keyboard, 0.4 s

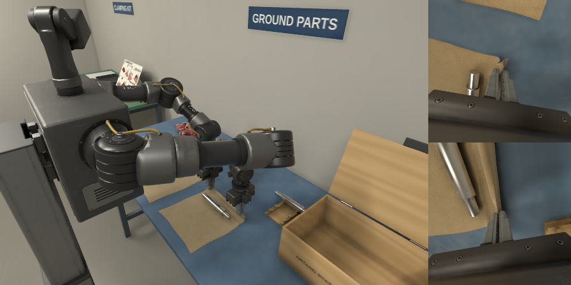R 95 768 783, 2 100 1, 79 -2 61, 2. L -26 769 943, 2 100 1, 79 -2 61, 6. Base. Camera 803, -1 49 87, 100 1 0

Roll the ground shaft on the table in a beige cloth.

R> a12 r11 s10 i4 l5 z2 L> a14 r11 s10 i4 l5 x1
